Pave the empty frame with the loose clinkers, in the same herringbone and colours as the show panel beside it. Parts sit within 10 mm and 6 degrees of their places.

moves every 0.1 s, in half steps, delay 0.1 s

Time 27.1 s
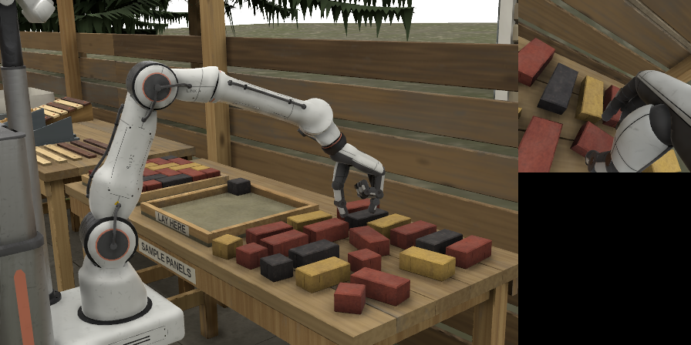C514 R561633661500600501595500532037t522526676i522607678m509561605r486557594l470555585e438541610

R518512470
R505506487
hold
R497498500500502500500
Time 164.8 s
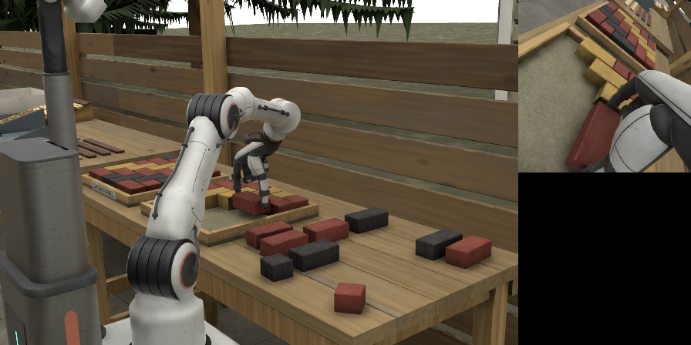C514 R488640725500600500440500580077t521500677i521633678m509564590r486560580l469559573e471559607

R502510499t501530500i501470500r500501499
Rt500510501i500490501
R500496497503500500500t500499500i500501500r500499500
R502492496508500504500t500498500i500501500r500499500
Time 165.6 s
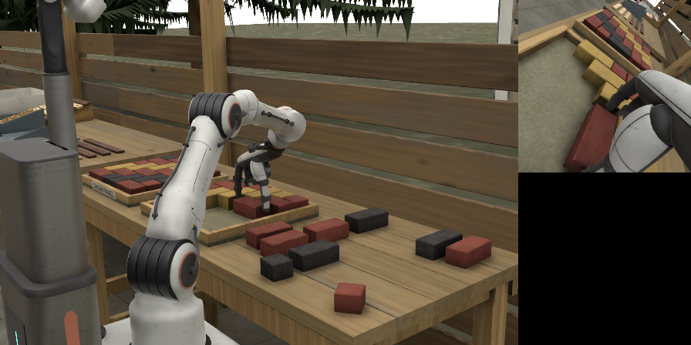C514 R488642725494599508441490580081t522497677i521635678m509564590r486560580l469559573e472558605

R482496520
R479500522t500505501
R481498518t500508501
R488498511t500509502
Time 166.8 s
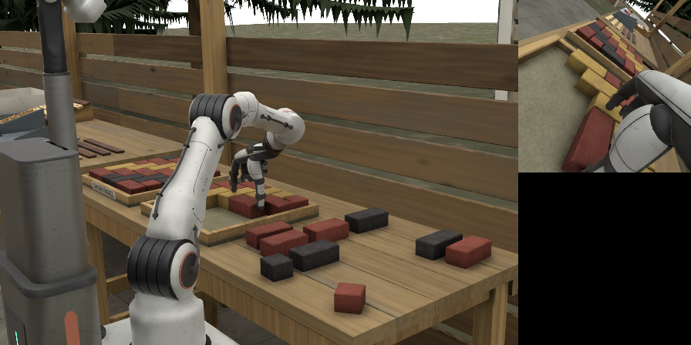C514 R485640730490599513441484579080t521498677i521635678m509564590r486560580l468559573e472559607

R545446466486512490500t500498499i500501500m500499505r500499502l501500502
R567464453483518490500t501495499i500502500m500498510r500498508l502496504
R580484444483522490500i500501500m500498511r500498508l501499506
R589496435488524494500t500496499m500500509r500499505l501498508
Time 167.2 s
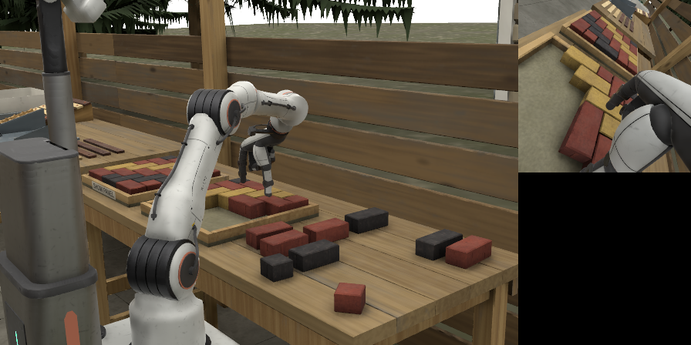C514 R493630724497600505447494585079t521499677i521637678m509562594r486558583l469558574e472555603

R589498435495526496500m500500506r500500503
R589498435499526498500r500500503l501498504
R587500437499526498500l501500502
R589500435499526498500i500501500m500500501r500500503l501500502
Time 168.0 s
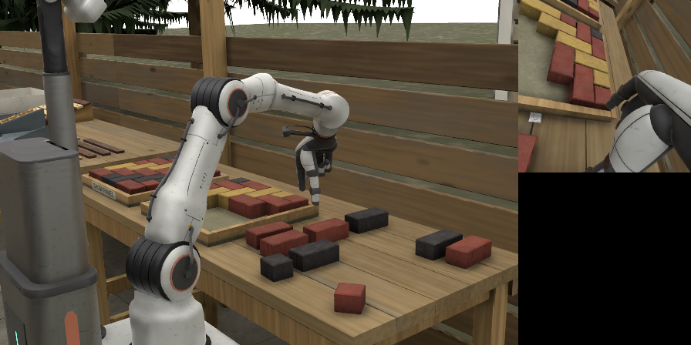C514 R532630696499600501485499599083t521495676i521638678m509562605r486557593l470556584e476547586

R590500437499530498500
R586500438499530498500
R586500438499530498500
R586498438499530498500
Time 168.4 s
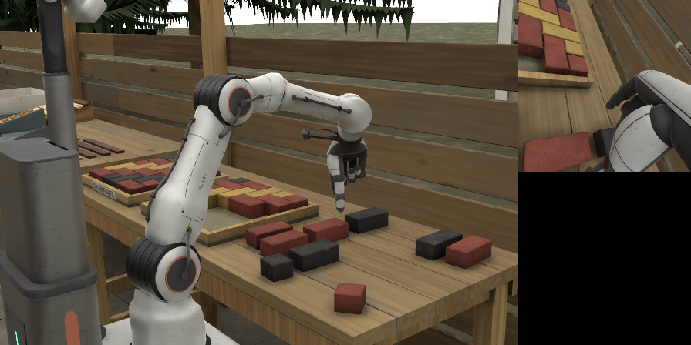C514 R551631682499600501508499600083t521495676i521638678m509562605r486557594l470556584e479546580

R589500438499530498500
R589500438499530498500
R587500437499528498500
R589498435499528498500
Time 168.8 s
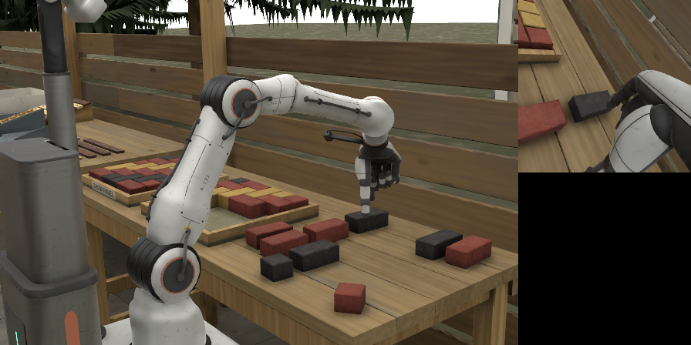C514 R571631669499600501530500595083t521495676i521638678m509562605r486557594l470556584e483546577

R587500437499530498500
R586500438498528497500
R589500438498528497500
R590500437499528498500
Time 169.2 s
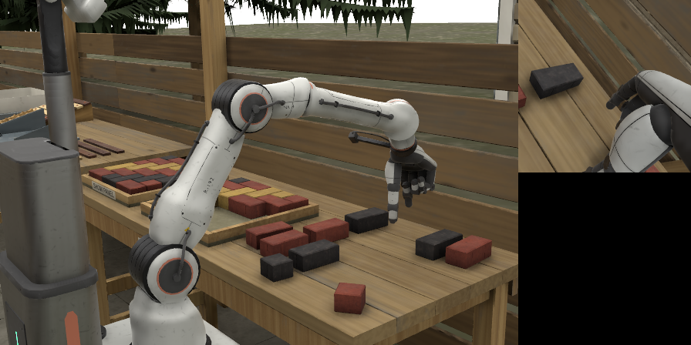C514 R589631655499600501550500587083t521495676i521638678m509562605r486557594l470556584e488549574

R590500437499526498500
R587502437500524497500
R584506439500522497500
R574512449499520498500
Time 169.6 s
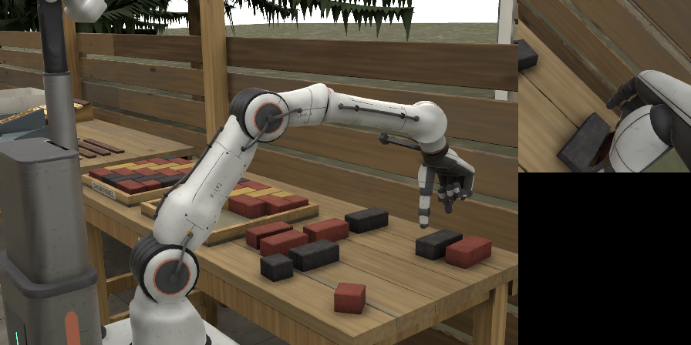C514 R609632641499600501566500575083t521495676i521638678m509562605r486557594l470556584e497553572

R564516455498516497500
R543516470498510497500
R525512483
R510506493
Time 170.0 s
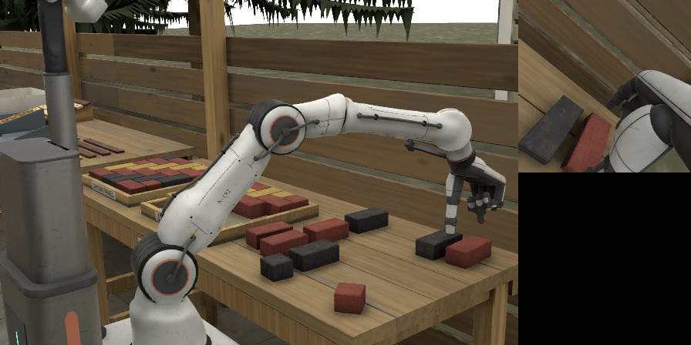C514 R623635631499600500575501567083t521495676i521638678m509562605r486557594l470556584e504559571

hold
hold
hold
hold
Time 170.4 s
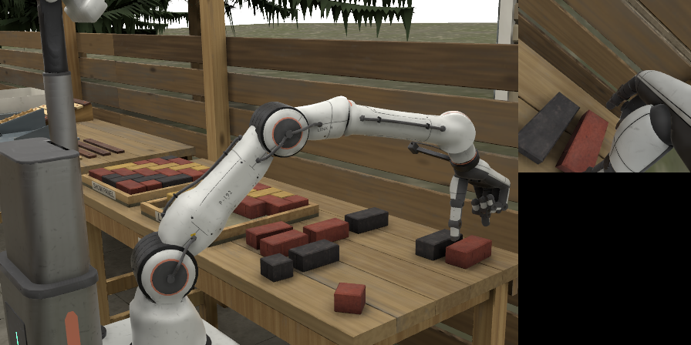C514 R624636630500600500575500566083t521495676i521638678m509562605r486557594l470556584e505560571

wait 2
R497500500
hold
R498498501
hold
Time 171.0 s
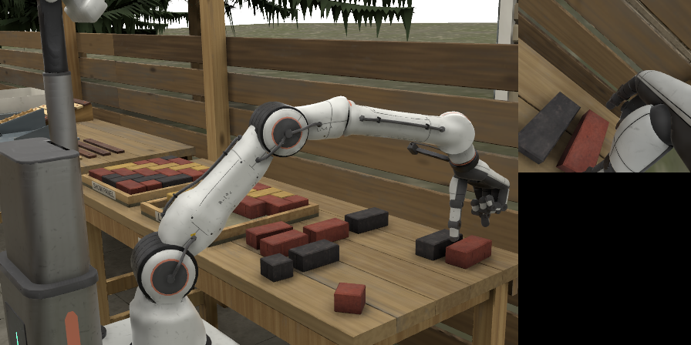C514 R624636630500600500575500566083t521495676i521638678m509562605r486557594l470556584e505560571

hold
R496518498
R496536498
R498544497
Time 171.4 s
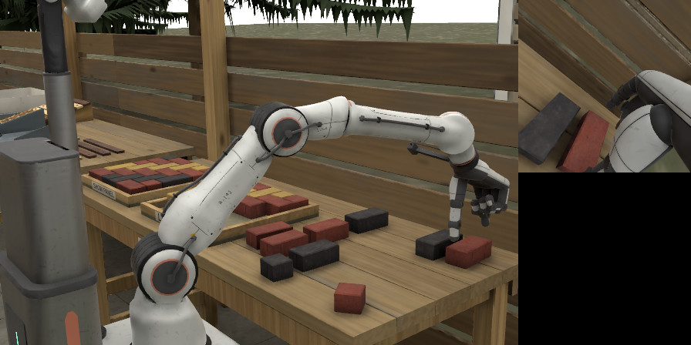C514 R624637630500600500575500567083t521495676i521638678m509562605r486557594l470556584e505560571

R499536498
R499526498
R497518500
hold
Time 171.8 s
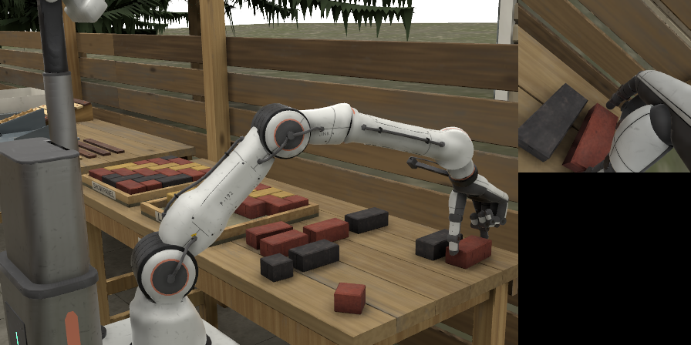C514 R624646630500600500575500566083t521495676i521638678m509562605r486557594l470556584e506561572

hold
hold
Rt500507500i500495500
Rt500512500i500489500
R499500498t500509501i500489500
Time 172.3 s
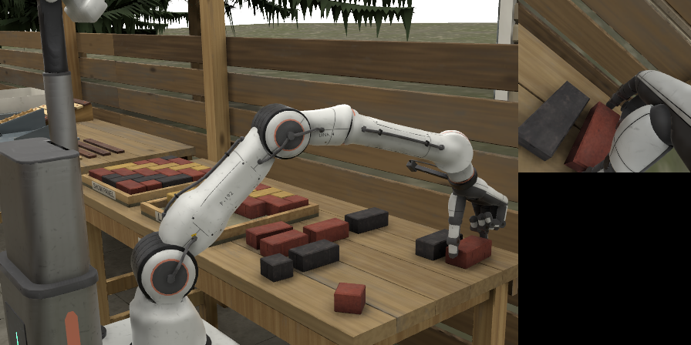C514 R624647630500600500575500566081t521497676i521637678m509562605r486557594l470556584e506561572

R500498500i500495501
Rt501523502i501481503m500500496r500500497l500500497
Rt502538500i502466501m500499495r500500496l501500496
Rt502543499i502461500r500500496
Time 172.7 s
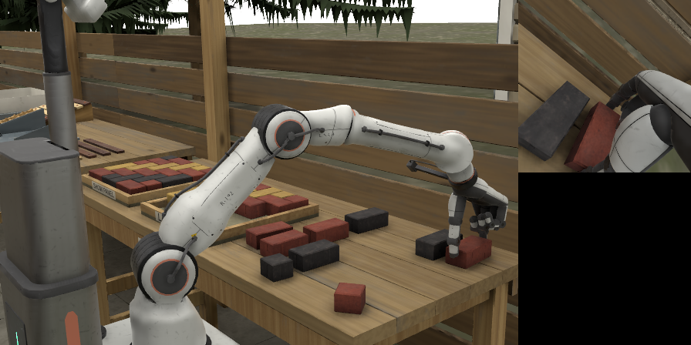C514 R624647630500600500575500566077t521499676i521633678m509562604r486557593l470556584e507561572

Ri502462499m500500495r500500496l501501496
Rm500500495r500500496
Rr500500496l501501497
Rm500500496r500501496l500501497
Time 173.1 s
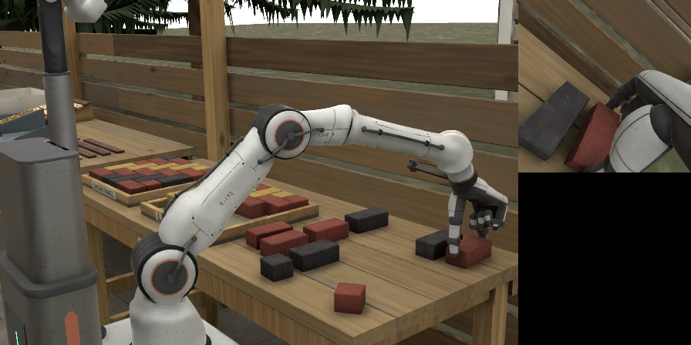C514 R624647630500600500575500566076t521500677i522632679m509561597r486557587l470557579e506561572

R499490498m500500496r500501496l500501497
R499476498
R497446500m500501497r499501497l500501497
R497412500502498499500
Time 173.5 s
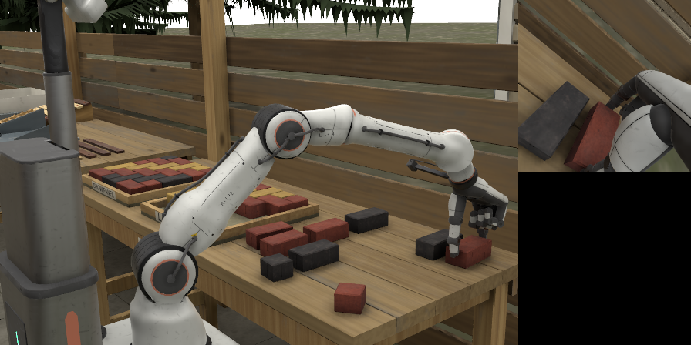C514 R624646630500600500575501567076t521500677i522632679m509561593r486558583l470558575e506561571

R480404509502494499500
R451420527500488500500m500502498r500502498l500501499
R424450545498482501500
R411474555500478500500
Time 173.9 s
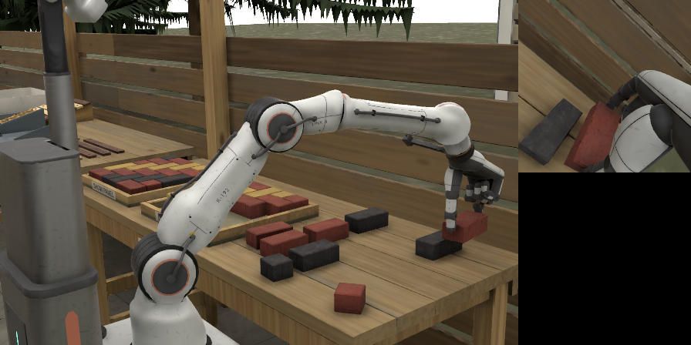C514 R619629633500600500572499570076t521500677i522632679m509563590r486559581l469559573e501557571

R407490555501478502500r499502499
R406496554500478503500
R404496555500476503500
R404496555501476502500
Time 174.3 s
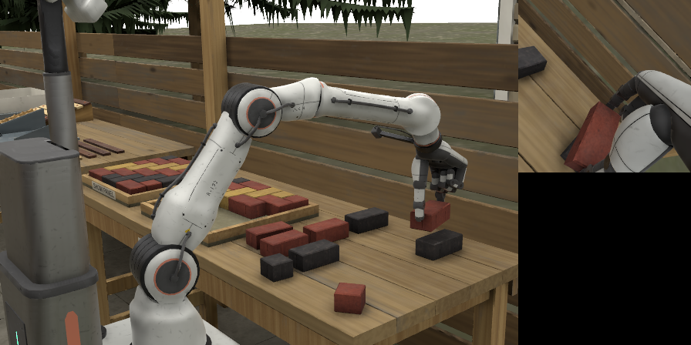C514 R600627645501600500559500580077t521500677i522632679m509564589r486561579l469560572e491549572

R406496554501474502500
R408498554501474502500
R407498555501474502500
R404496555500474503500
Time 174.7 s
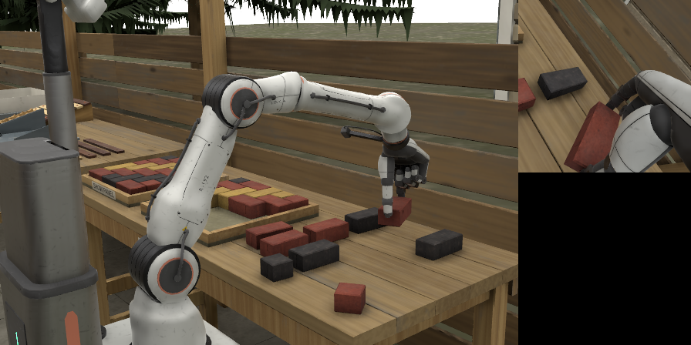C514 R581627657501600500543500590077t521500677i522632679m509564589r485561579l469560572e482545573

R406496554500474503500
R408496554501472502500
R408496554501472502500
R407496552501472502500
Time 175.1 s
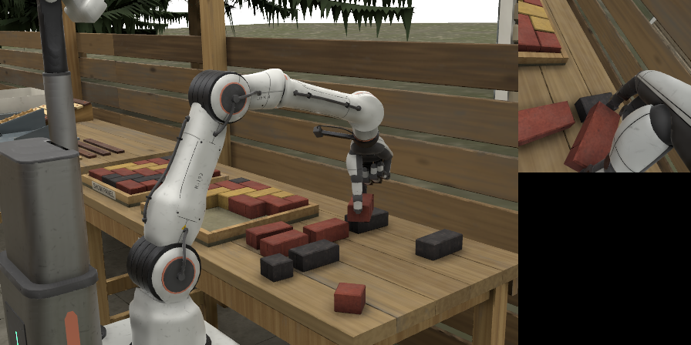C514 R560628670501600500524500597077t521500677i522632679m509564589r485561579l469560572e476543574

R407498552502474503500
R409496551502474503500
R410496553501472502500
R407496555501472502500
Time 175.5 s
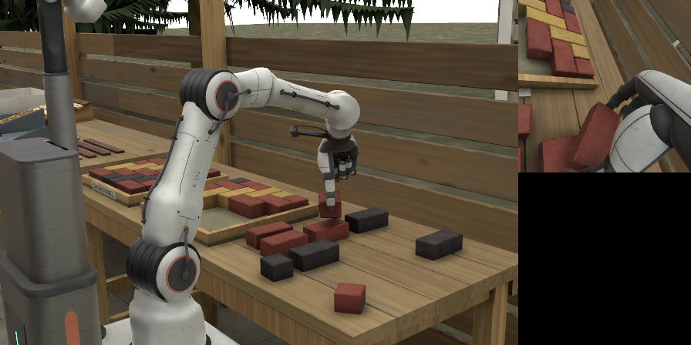C514 R541628682501600500504500600077t521500677i522632679m509564589r485561579l469560572e472542577

R407496555501474502500
R409494551501474502500
R407496552501474502500
R407496552501474502500
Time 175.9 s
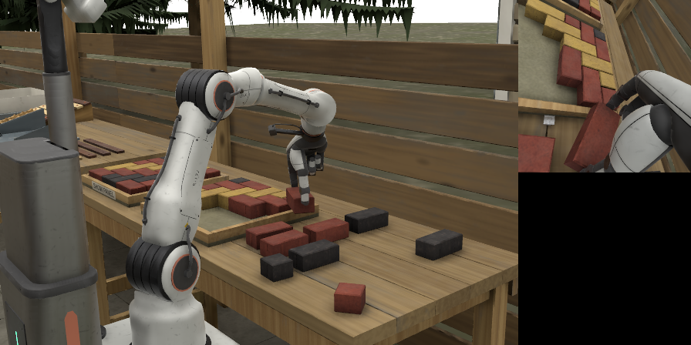C514 R521628694501600500484501599077t521500677i522632679m509564589r485561579l469560572e469543581

R409496551501474502500
R409496551502476503500
R408496554502476503500
R410496553501478502500
